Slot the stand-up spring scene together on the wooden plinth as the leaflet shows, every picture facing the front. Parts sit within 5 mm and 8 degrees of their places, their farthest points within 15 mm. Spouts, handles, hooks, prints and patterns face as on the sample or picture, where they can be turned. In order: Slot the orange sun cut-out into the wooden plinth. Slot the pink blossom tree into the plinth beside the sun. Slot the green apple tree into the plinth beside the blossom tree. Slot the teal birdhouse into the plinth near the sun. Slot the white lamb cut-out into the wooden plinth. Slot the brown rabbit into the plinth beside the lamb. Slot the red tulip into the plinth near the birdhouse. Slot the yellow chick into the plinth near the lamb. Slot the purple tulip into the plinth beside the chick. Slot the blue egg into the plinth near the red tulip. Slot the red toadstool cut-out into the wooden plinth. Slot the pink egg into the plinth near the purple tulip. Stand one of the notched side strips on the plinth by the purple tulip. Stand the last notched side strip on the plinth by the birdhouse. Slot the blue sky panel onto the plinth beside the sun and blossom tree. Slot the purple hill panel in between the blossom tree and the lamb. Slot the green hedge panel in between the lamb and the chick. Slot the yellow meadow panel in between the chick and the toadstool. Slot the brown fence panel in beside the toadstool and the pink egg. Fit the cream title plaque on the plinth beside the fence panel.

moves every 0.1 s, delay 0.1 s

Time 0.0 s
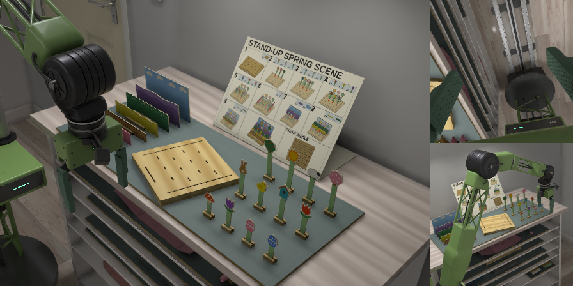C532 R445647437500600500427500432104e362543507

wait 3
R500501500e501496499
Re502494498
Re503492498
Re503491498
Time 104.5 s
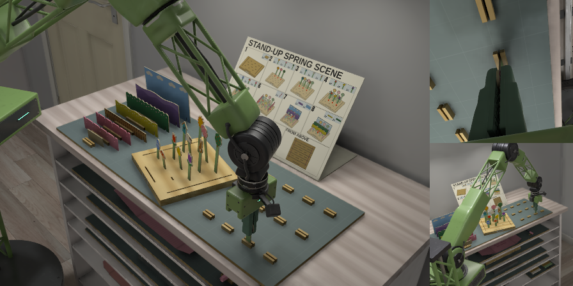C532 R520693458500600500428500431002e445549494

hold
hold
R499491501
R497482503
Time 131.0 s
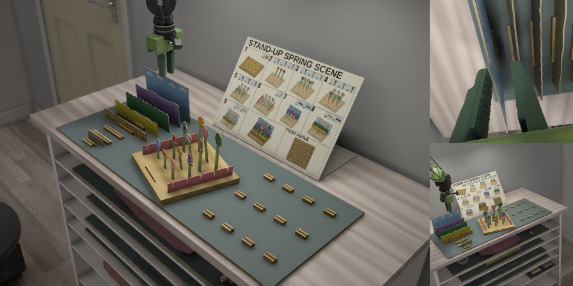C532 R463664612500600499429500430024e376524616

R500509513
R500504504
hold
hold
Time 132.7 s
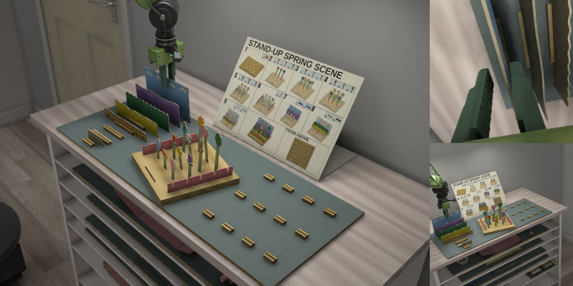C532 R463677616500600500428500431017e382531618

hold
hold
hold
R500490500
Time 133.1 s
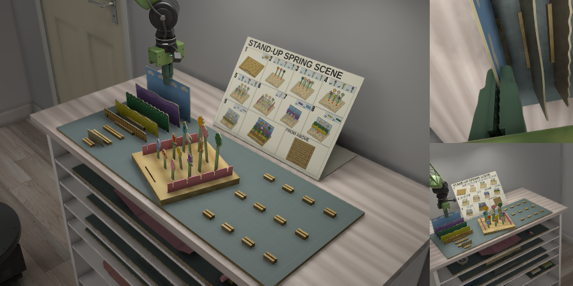C532 R463677616500600500428500431002e382531618

R501479499
R504467492
R508461483
R512460473500502500500
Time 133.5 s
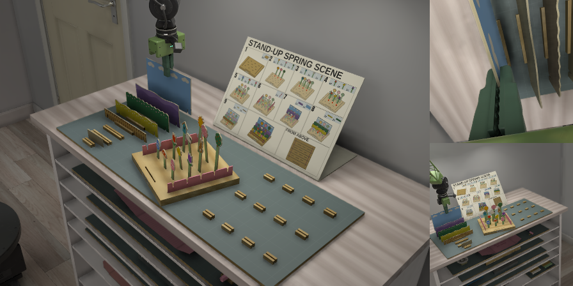C532 R465664612500600500428500431001e377525616

R516464466500504500500
R520469461500505501500
R521472459500505500500
R521476457500505500500
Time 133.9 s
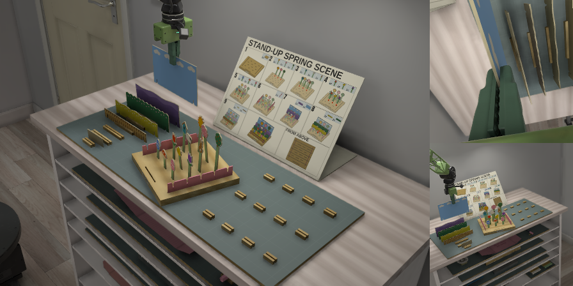C532 R472650596500600500423500436001e375525607

R521478456500506500500
R522481455500506500500
R523482455499506499500
R523484454499506499500
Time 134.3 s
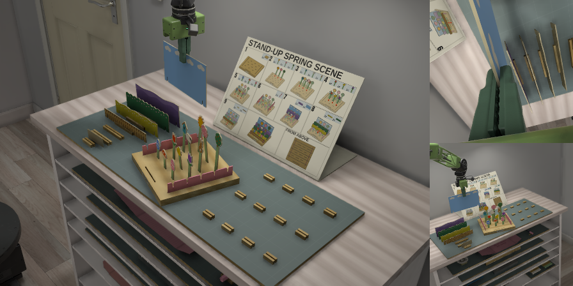C532 R481641576500600500418500443001e378529596

R522486455500507500500
R523490453500507500500
R524493453500506500500
R523500453499505499500
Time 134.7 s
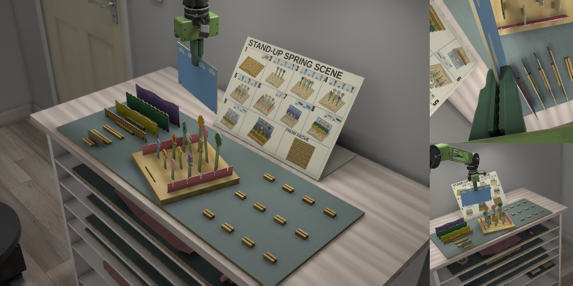C532 R491635556500600500413500451001e384539585

R523511455499505499500
R519525463
R514539472500502500500
R508546485
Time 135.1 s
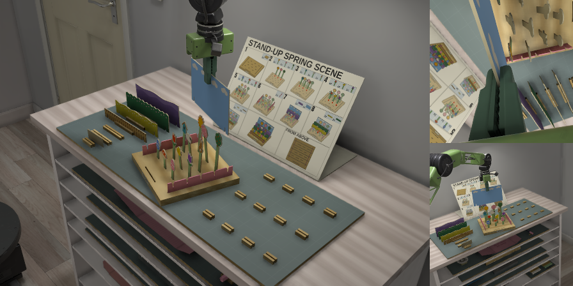C532 R499645540500600500410500456001e392554575

R503546495
R500536499
R500524500
R500511500
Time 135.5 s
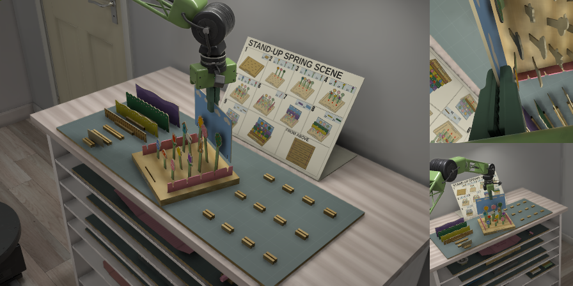C532 R499661538500600500410500456001e395560573

R500504500
hold
hold
R500503500
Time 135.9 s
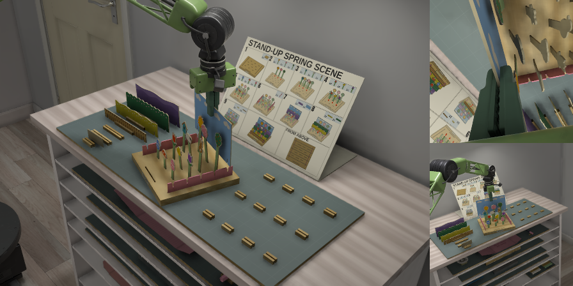C532 R499662538500600500410500456001e396561573

R500506500
R500507500
R500507500
R500507500
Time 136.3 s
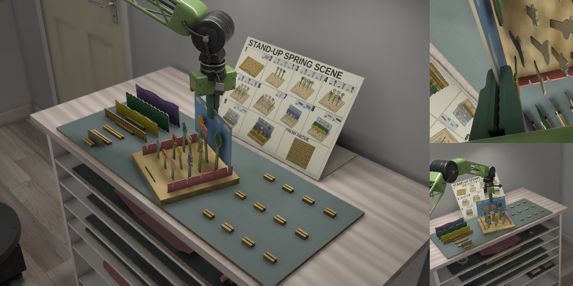C532 R499665538500600500410500456001e396562573

R501509500
R501509500
R500510500
R500509500
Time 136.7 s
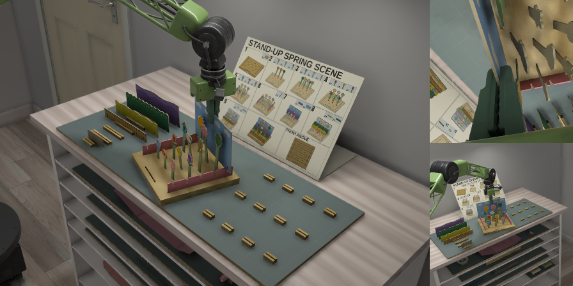C532 R500669538500600500410500456001e397564572

R500509500
R500509500
R500507500
R500504500
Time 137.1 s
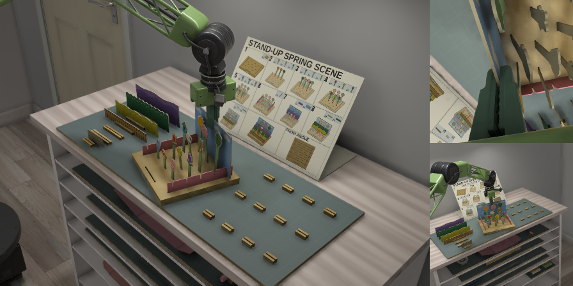C532 R500672538500600500410500456001e398565572

hold
hold
R500503500
hold
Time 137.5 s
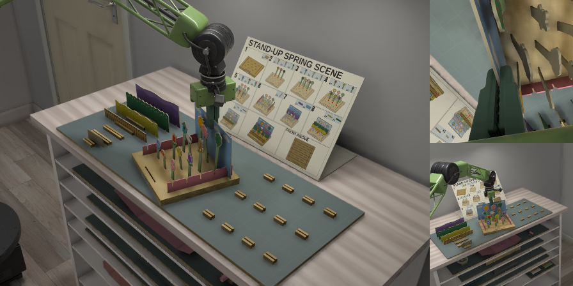C532 R500672538500600500410500456001e398565572

R500502500
R500501499500500501510
R500501500500500501504
R500500500
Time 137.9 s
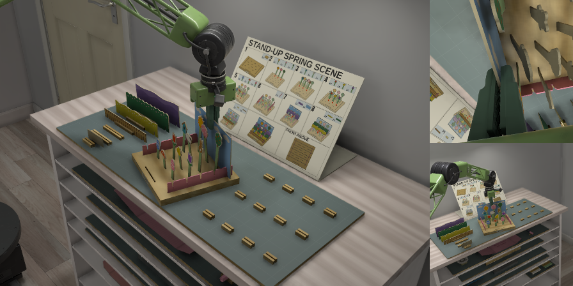C532 R500672538500600500410500456008e398565572

R500491500
R500481500
R498476503
R496475506
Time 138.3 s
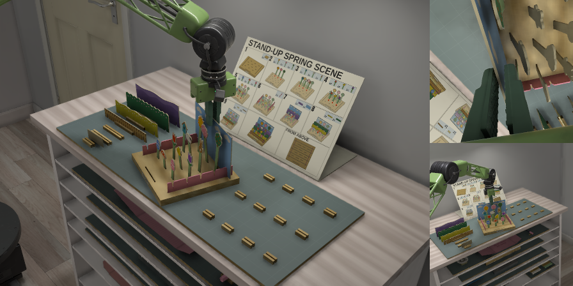C532 R499667538500600500410499456010e397564573

R488480518500499500500
R479489531500497500514
R473494540500496500500
R471498543500495500500
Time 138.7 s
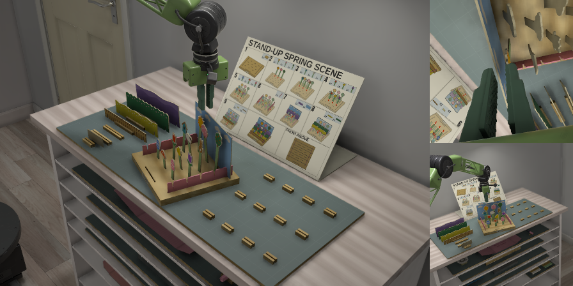C532 R492660551500600499412500453023e391549580

R470502543500494500500
R469503545500494500500
R469504544500494501500
R470504544501493501500
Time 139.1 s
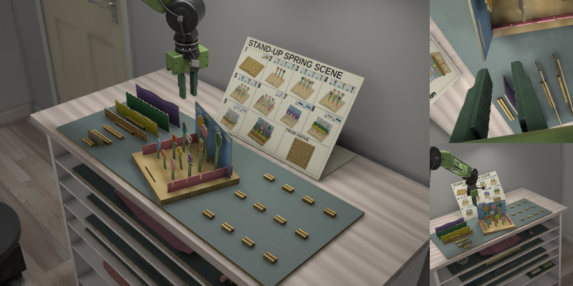C532 R480661567501600499416500446024e385539589

R470506543501494500500
R470506544500494500500
R470507544500494501500
R470509544501494501500
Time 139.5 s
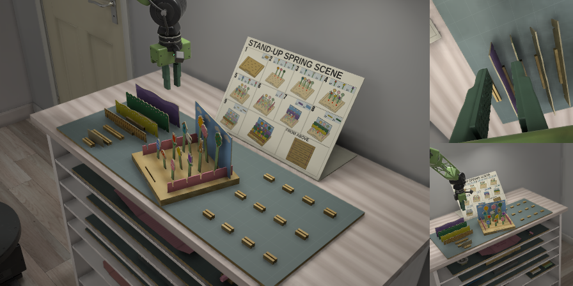C532 R466664589500600499422500438024e378527602

R470511542501494500500
R471513542500495500500
R474518540500496501500
R476522535
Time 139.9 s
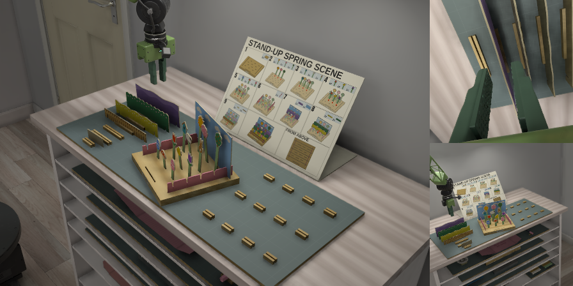C532 R455669605501600499426500432024e375523610

R484522522501499500500
R492519512
R497511504
R499504501
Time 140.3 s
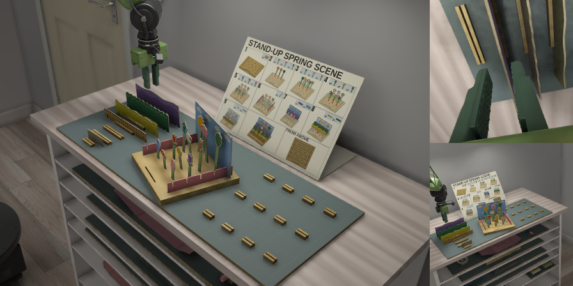C532 R449678614500600500428500431024e376524616

hold
hold
hold
hold
R500505500
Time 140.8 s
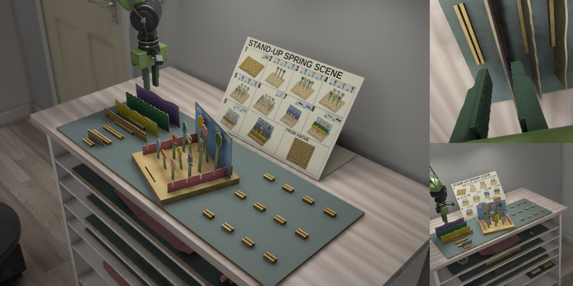C532 R449678614500600500428501431024e376525616

R500511500
R500517500
R500519500
R500516500
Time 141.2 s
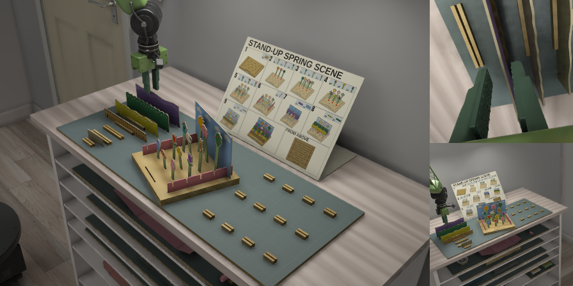C532 R449683614500600500427500431024e380529616

R500510500
R500505500
hold
hold
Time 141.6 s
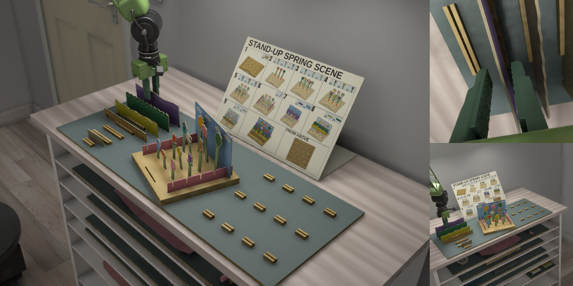C532 R449687614500600500427501431024e382530616

R500499500500500500476
hold
hold
hold
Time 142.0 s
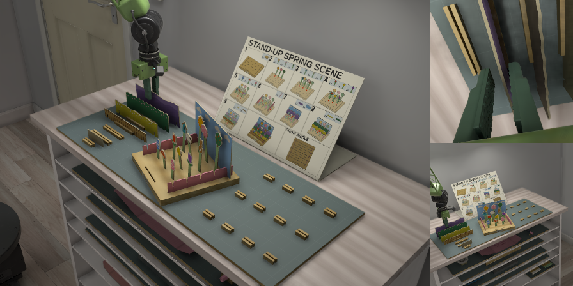C532 R449687614500600500428501431007e381530616

hold
hold
hold
hold
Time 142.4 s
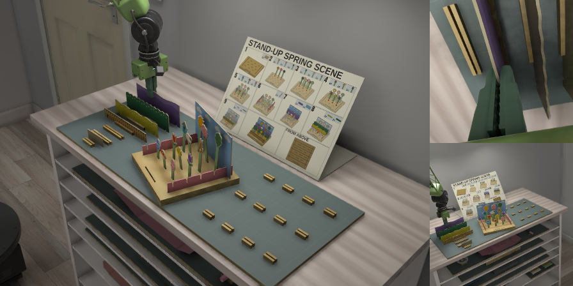C532 R449687614500600500427500431002e381530616

hold
hold
R500491500
R500480500
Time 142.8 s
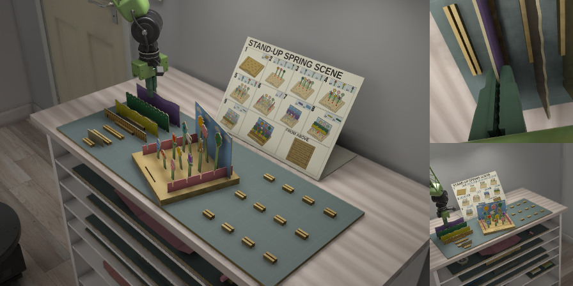C532 R450686614500600500428500431002e381529616

R500465499
R501456498
R502451494
R506451488
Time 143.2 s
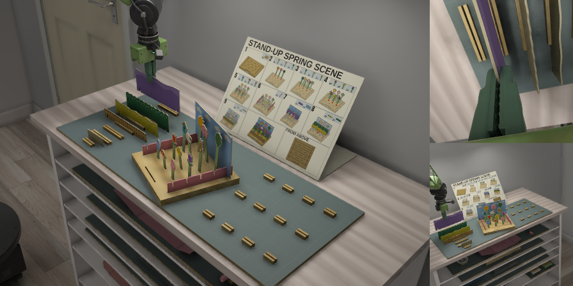C532 R450668613501600500428501431002e371520616

R512455478500501501500
R516461471500503501500
R520469465500504500500
R522475460499505500500
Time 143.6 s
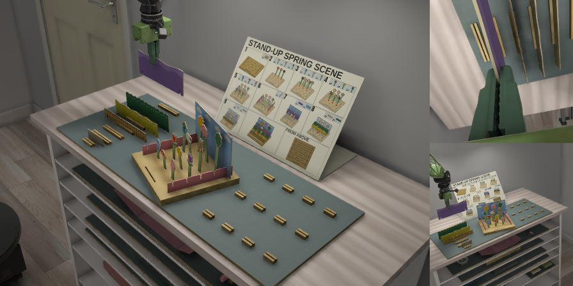C532 R456651601500600500425500434002e366516609

R523481457499506500500
R524485456500507500500
R524487455500507499500
R525491454500507499500
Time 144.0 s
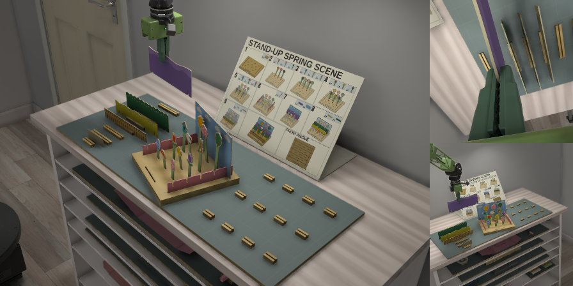C532 R466643582500600500419500442002e369520599

R525494454500506500500
R525496454499506500500
R525501454499507500500
R525505455500507499500
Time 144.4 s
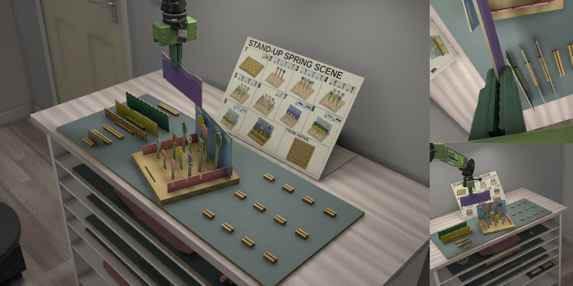C532 R475641564500600500414500449002e374526591

R524514456500506499500
R522522460500504500500
R518534468499502500500
R513543478
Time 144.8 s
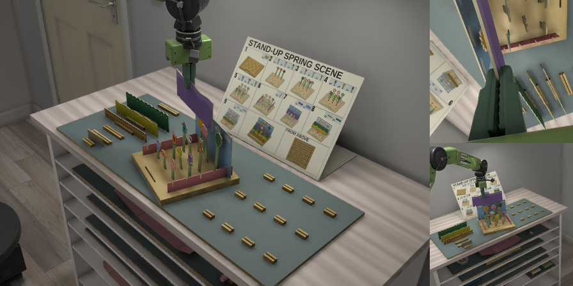C532 R485651544499600500410500456002e385543577

R506546489
R502546495
R500536499
R500523500
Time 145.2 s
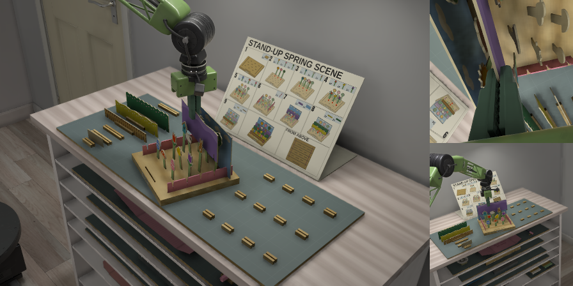C532 R487670541500600500410500456002e390552574

R499511501
hold
hold
hold
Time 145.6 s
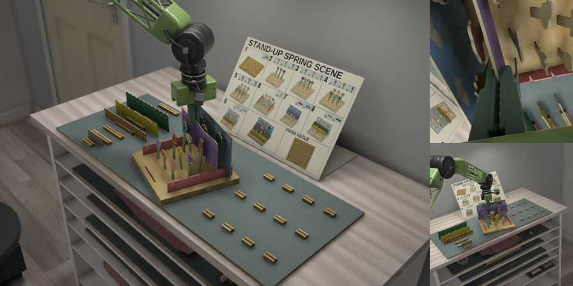C532 R487673541500600500410500456002e391553574

R501503500
R501505500
R500507499
R500507500
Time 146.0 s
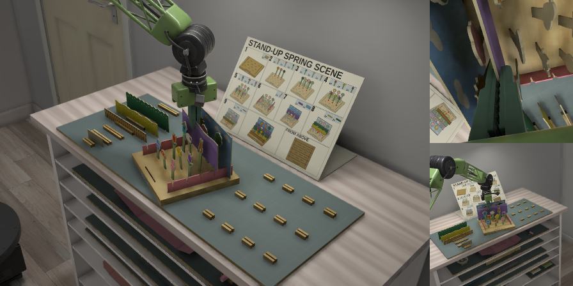C532 R487674541500600500410500456002e392554574

R500508500
R500509500
R500509500
R500510500
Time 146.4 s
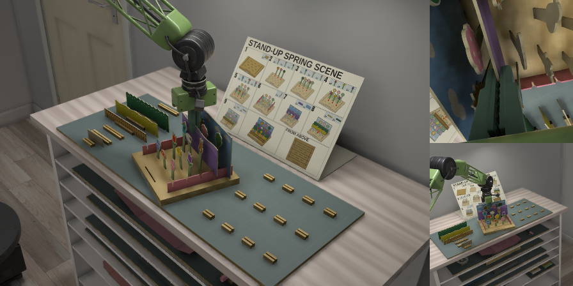C532 R487678541500600500410500456002e393556573

R500510500
R500508500
R500506500
R500505500
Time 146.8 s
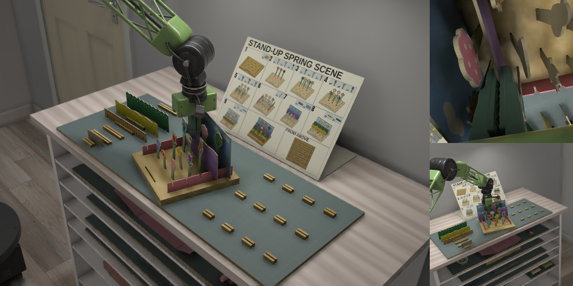C532 R487681541500600500410500456002e394558573

hold
hold
hold
R500500500
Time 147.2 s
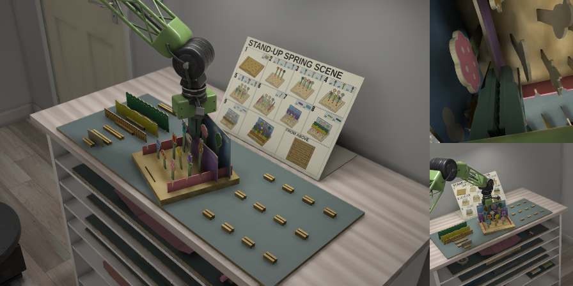C532 R487682541500600500410500456002e394558573

R500500500500501500510
R500500500500501500504
hold
hold
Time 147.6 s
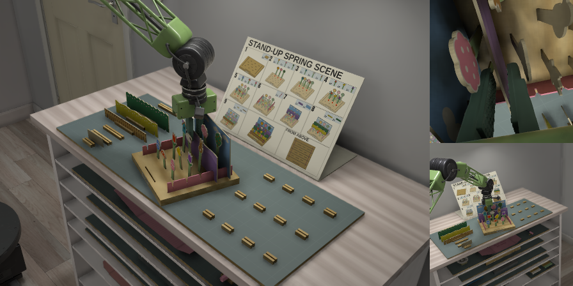C532 R487682541500600500410500456011e394558573

R500499500
R500491500
R500481500
R500468500
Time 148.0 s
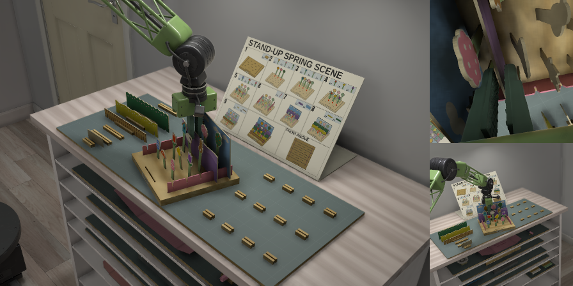C532 R487678541500600500410500456010e393556573

R499462501
R497465504
R493474509501499500500
R486486521501497500500
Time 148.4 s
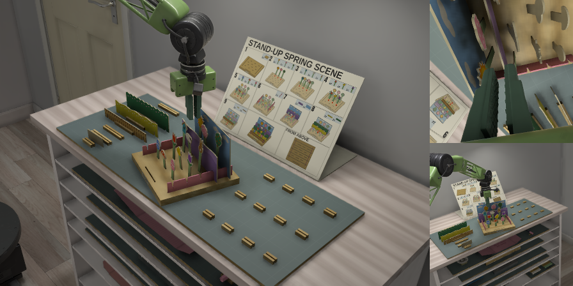C532 R486664543500600500410500456010e388548576

R478493533500495500514
R473500542499493500500
R471505543500492500500
R471507542500492501500
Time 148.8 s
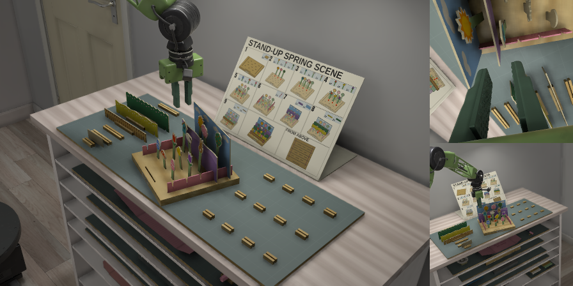C532 R475664560501600500415500447024e382536585

R471508542500492501500
R472510543500492500500
R472511542501492500500
R472514541501492501500
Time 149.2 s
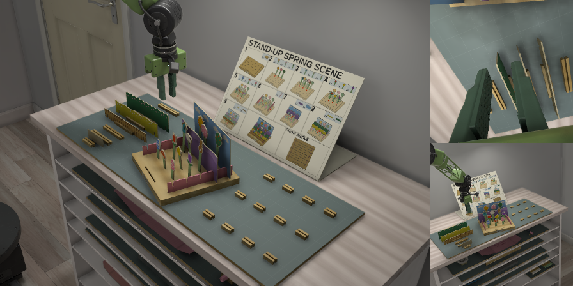C532 R463668578501600500422500437024e377529595

R473518540500493501500
R476522536500495500500
R479526530500497500500
R487525518
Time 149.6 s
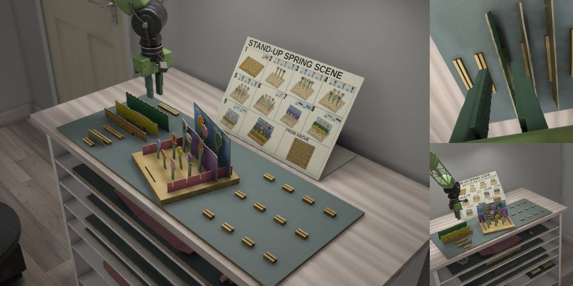C532 R454676592501600500427500432024e377526602

R494519509
R498510502
hold
hold
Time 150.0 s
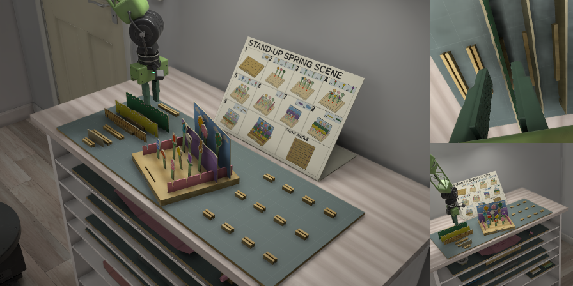C532 R451682596500600500427500431024e379529605

hold
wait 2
R500505500
R500511500
R500517500
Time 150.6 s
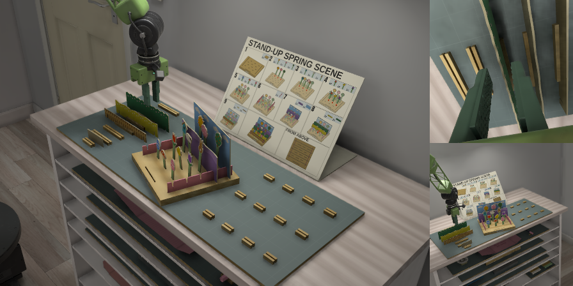C532 R451685596500600500427500431024e380530605

R500519500
R500515500
R500509500
hold
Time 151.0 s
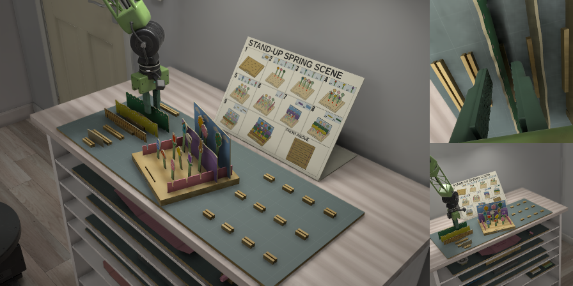C532 R451691596500600500427500431024e384534604

hold
R500500500500500500476
hold
hold
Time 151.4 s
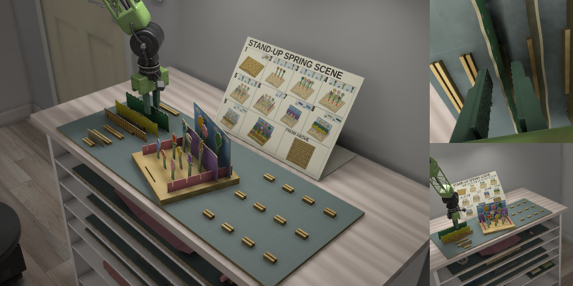C532 R451691596500600500427500431014e384534604

hold
hold
hold
hold
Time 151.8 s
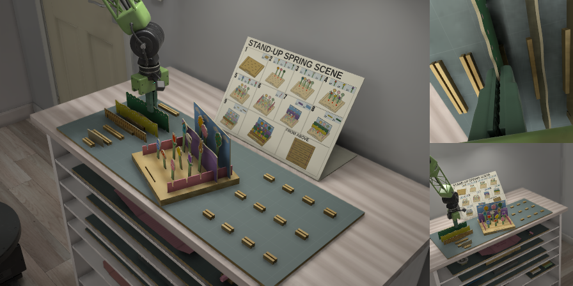C532 R451691596500600500427500431002e384534604

hold
hold
hold
R500490500
R501479499
